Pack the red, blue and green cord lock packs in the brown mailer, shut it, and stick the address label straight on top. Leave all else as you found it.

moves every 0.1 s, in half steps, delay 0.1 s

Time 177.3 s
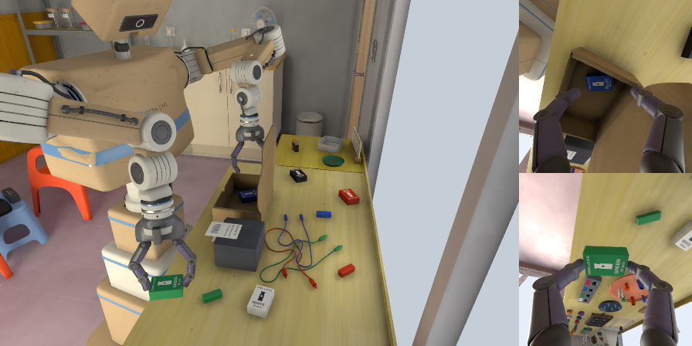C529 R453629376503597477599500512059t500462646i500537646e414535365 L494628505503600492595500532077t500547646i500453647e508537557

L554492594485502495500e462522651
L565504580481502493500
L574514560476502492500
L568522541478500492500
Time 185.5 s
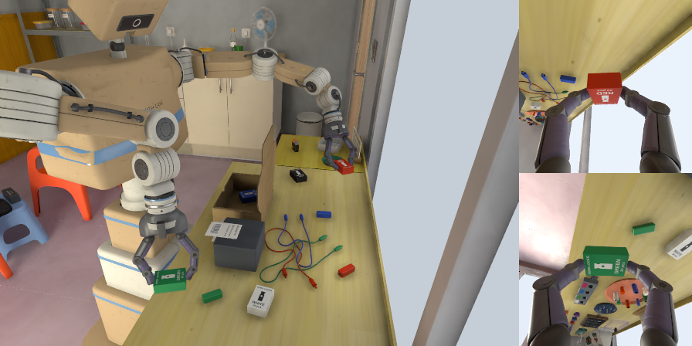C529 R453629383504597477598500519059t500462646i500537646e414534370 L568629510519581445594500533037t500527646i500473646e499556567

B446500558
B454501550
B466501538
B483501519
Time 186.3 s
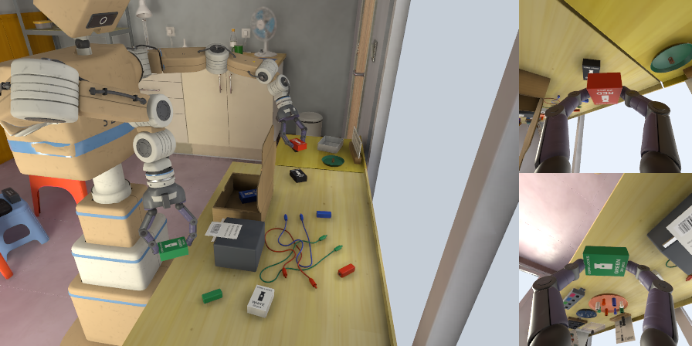C529 R450629405509597478593500538059t500462646i500537646e415535384 L537629552530581450586500551037t500527646i500473646e459557592

hold
hold
hold
L490498492500502500500
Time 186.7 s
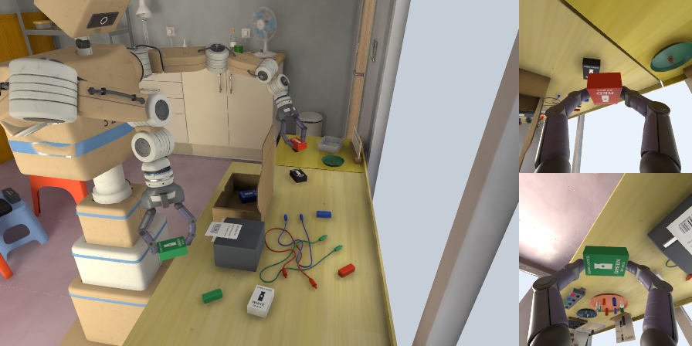C529 R449629405509597478593500538059t500462646i500537646e414534384 L537628552530581450586500551037t500527646i500473646e459557594

L480496481500506500500
L465494466500512500500
L453494456500518500500
L450490460500524500500
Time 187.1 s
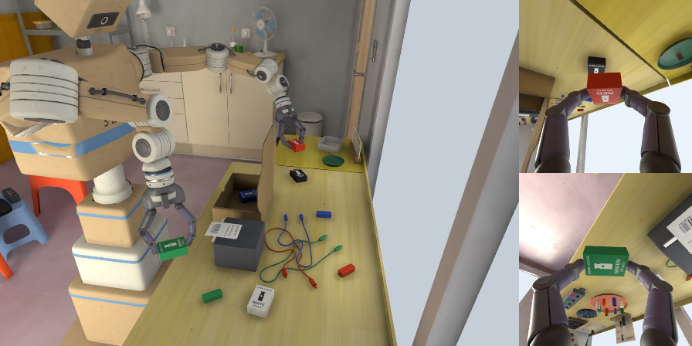C529 R449629405509597478593500538059t500462646i500537646e414534384 L534628549528581448588500547037t500527646i500473646e458556595

L452484472500526500500
L463482488500522500500
L471484495500518500500
L466480494498518500500
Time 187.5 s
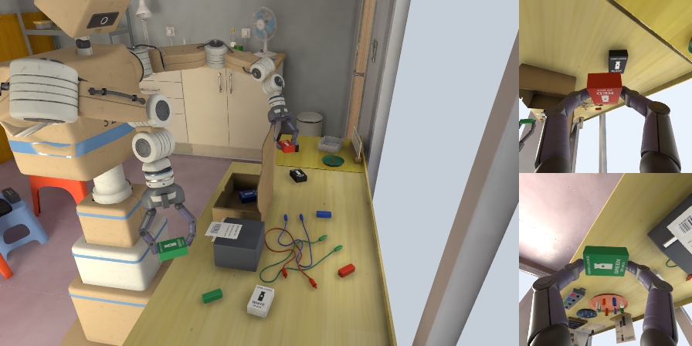C529 R449629405509597478593500538059t500462646i500537646e414535384 L525626542519581445595500532037t500526646i500473647e457553598

L453476488498522500500
L443476480500522500500
L442480474500518500500
L455486478500512502500
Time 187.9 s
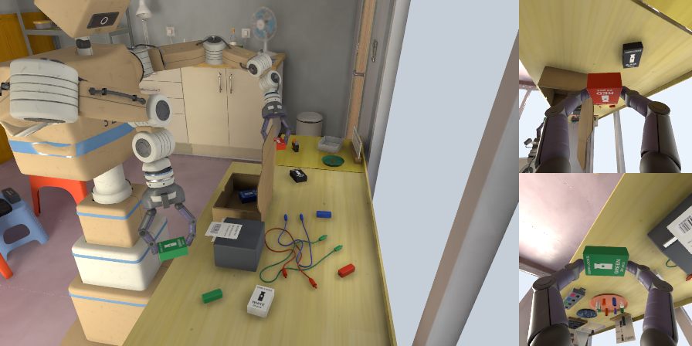C529 R449629405509597478593500538059t500462646i500537646e414535384 L516622540511581442598500519037t500526646i500473647e455550601

L468488481
L472492481500506500500
L464494472500506500500
L454498449498508500500
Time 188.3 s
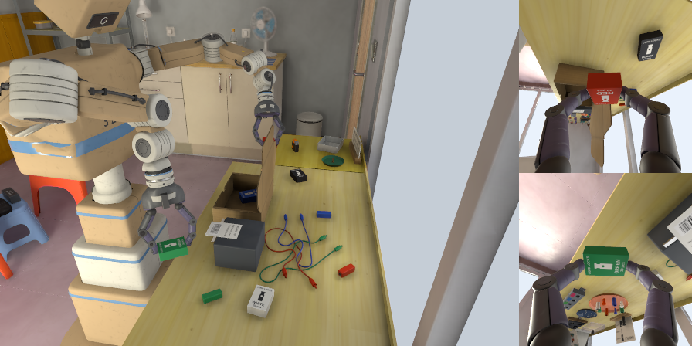C529 R449629405509597478593500538059t500462646i500537646e414535384 L509621536507581442599500512037t500526646i500473647e454549603

L451506430500508500500
L452516413500506500500
L456524402500504500500e523514449
L463530397e525520435
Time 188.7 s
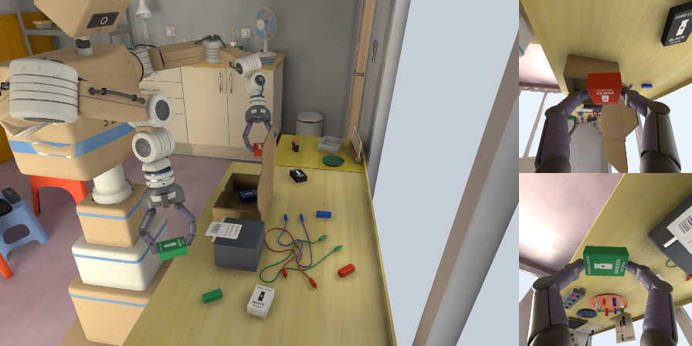C529 R449629405509597478593500538059t500462646i500537646e414535384 L499622522504581442600500507037t500527646i500473647e456550600

L470532400e526520428
L476528411e520524431
L481522426
L485516450
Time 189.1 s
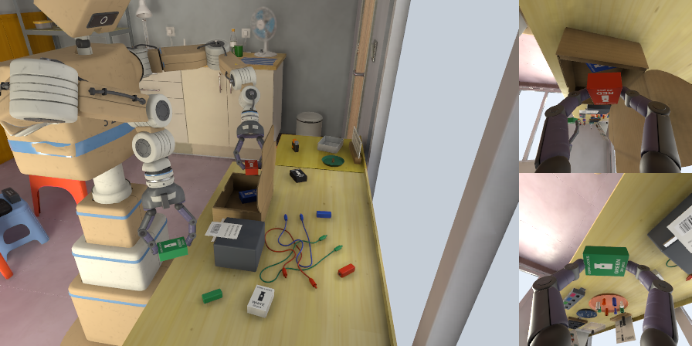C529 R449629404509597478593500538059t500462646i500537646e414534384 L493629502504581442600500506037t500526646i500473647e460554587

L491508471
L494504489
L495498497
hold
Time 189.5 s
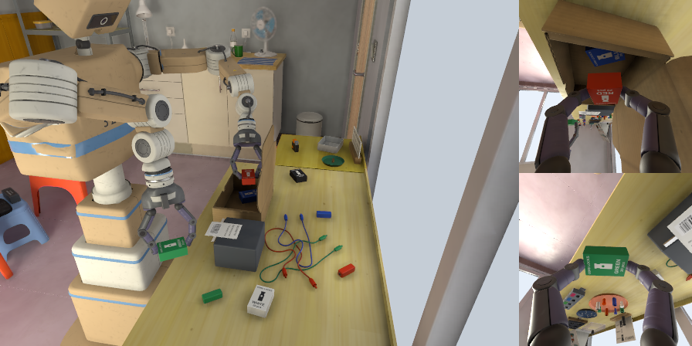C529 R449629404509597478593500538059t500462646i500537646e414535384 L491632494504581442600500506037t500526646i500473647e461556581

L498496502
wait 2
L501498504
L503500506
hold
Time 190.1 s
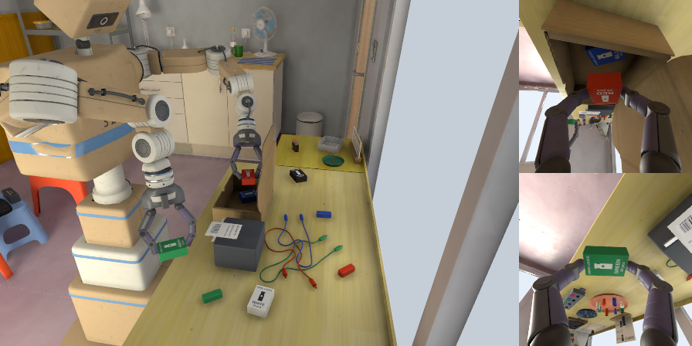C529 R449629404509597478593500538059t500462646i500537646e414535384 L491632494504581441600500506037t500526646i500473647e461556581

hold
hold
L496504501
L496514501
L494530501
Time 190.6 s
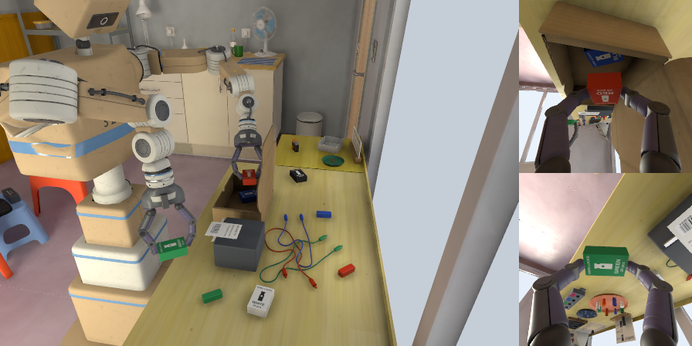C529 R449629404509597478593500538059t500462646i500537646e414535384 L492633494504581441600500506037t500526646i500473647e461557581

L494540501
L496542503
L496538503
L496528501
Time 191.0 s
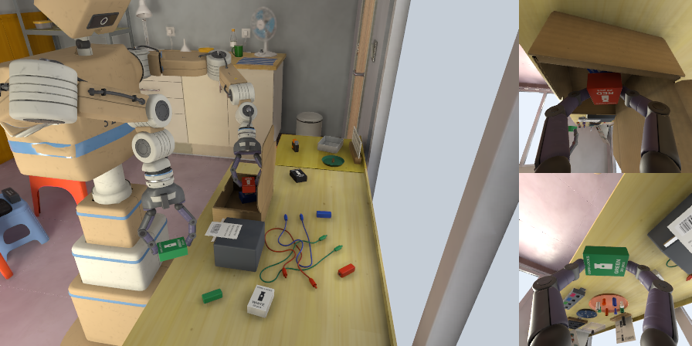C529 R449629404509597478593500538059t500462646i500537646e414535384 L491641494504581442600500506037t500526646i500473647e461562580

L498520500
L498510502
hold
hold
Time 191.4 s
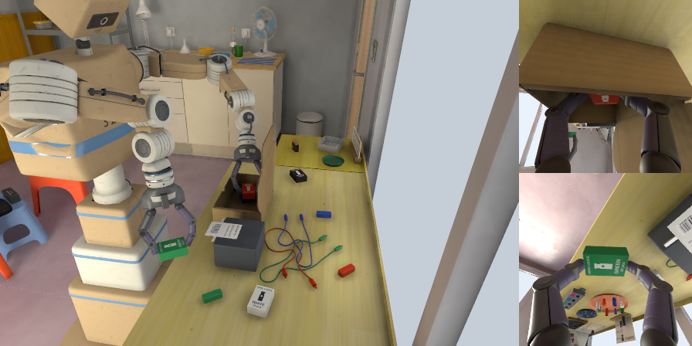C529 R449629404509597478593500538059t500462646i500537646e414535384 L491646494504581441600500506037t500526646i500473647e461565579

hold
hold
R502496512500494500500 Lt500492498i500512497
R508498523500488500500 L498494500t500497499i500504499
R518498543500476500500 L498486500t500501500i500499500
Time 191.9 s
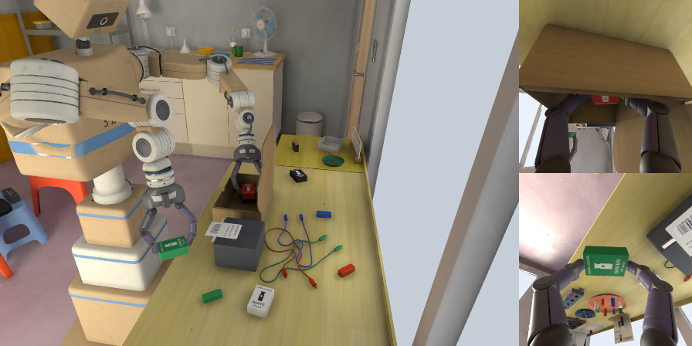C529 R450629406510597479592500540059t500462646i500537646e414535384 L491646494504581441600500506037t500527646i500473647e461565579

R527498562500464498500 L496476503t500503500i500497500
R535496583500452498500 L494458503498500500500t500505500i500496500
R539496593500446500500 L494442503t500509500i500492500
R541492590500446500500e537492560 L495428505t500507500i500494500
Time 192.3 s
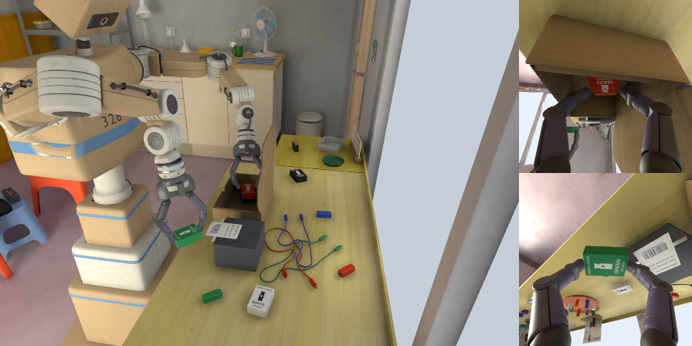C529 R456629419515597482577500564059t500462646i500537646e421534392 L491640494504581441600500507046t500531646i500469647e461563580

R534488575500454498500 L493424505498500500500t500504500
R522486553500468498500 L494416509496502499500i500499500e496452521
R515488536500478500500 L493410516494502499500e491448528
R512490530502482500500 L492404522492502499500e487452539
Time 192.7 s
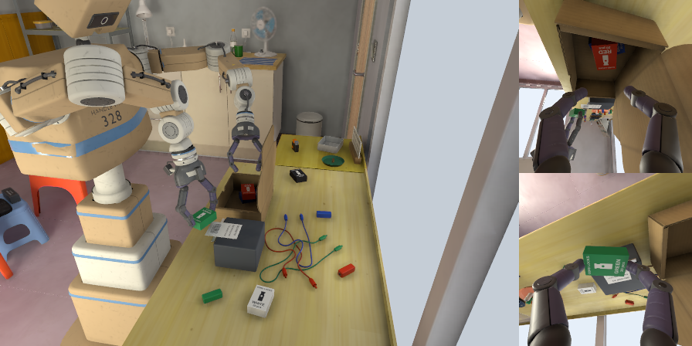C529 R463627433520597486556500583059t500462646i500537646e427532402 L490624496504579439600499506056t500537646i500464647e461554585

R512490534502478500500 L490398526490502500500
R517488548500470498500 L491394530489502498500
R521488561500462498500 L492396534487502498500
R517490560500464500500 L492396536486504499500
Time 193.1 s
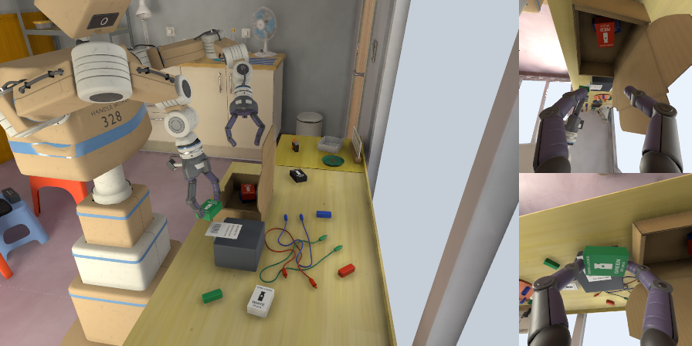C529 R467626442522597490539500592059t500462646i500537646e428532406 L489603501505575434600498506056t500537646i500464647e457544594

R511492551500470500500 L496396535485504497500
R506496535500478500500 L501410530483504497500
R505498530502482498500 L506428523481504497500
R511502539502476498500 L513456516481504497500
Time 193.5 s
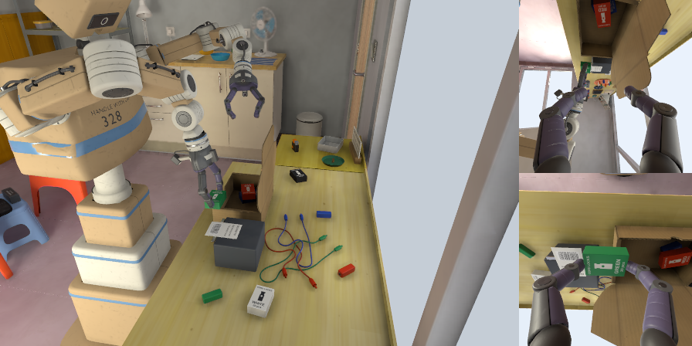C529 R470625452523597495520500598059t500462646i500537646e431532413 L489583508505566425600497504056t500537646i500464647e451539605

R520506553500468500500e513504540 L516482507483504497500
R535514569500458500500 L523500504483504495500
R546518577500452500500 L531510503483504495500
R548520573500454498500 L549520499481504495500
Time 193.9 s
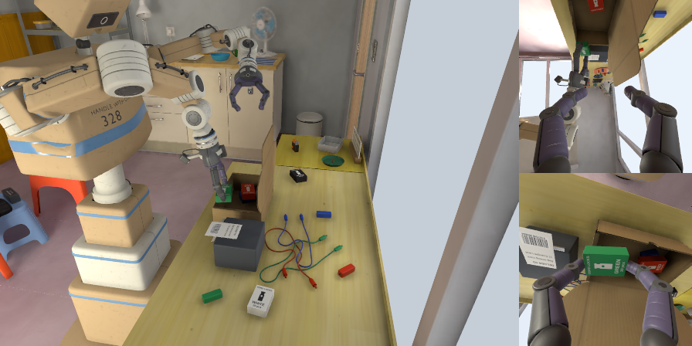C529 R476627464524597501494500600059t500462646i500537646e433533421 L494580510504556417600494501056t500537646i500464647e450542609

R542518562502462498500 L564526495479504496500
R530512543502472498500 L568530494481502495500
R518506523502482498500 L560528495485500497500
R506502509 L544520496489500498500
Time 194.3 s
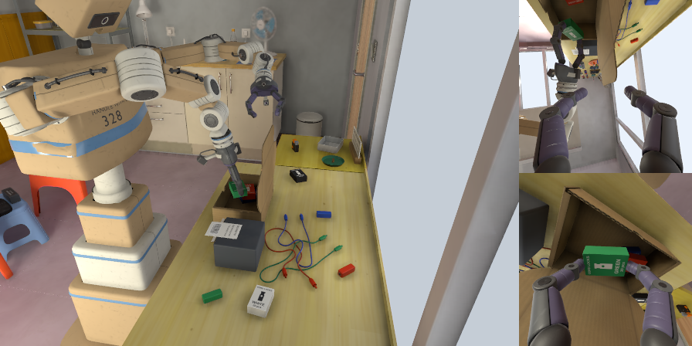C529 R484631476523597507470500595059t500462646i500537646e436538432 L507586509503545411600492499056t500537646i500464647e454550605

R498498502500498500500 L528512497
L510504498498500498500
hold
R498498498
